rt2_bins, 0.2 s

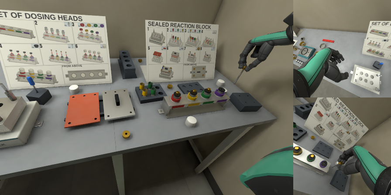R 396 -570 203, 0 0 -100, 98 -22 0, 5, tips 15 37 125, 24 57 126, 6 57 125, -10 43 57, -22 41 52. L 615 381 337, -5 -36 -93, -84 -48 23, 44, tips 15 -17 124, 21 -76 125, 4 -76 125, -12 -76 122, -28 -78 110. Base. Head -26 30. Camera 182 -39 391, 64 -38 -67, -43 -90 10

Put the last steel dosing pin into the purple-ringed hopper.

0 135 141 130 128 128 128 255 128 128 128 128 128 128 128 128 128 128 128 128 128 128 128 128 128 128 128 128 128 139 128 128 128 128 128 128 128 128 128 128 128 128 128 128 128 128 128 128 128 128
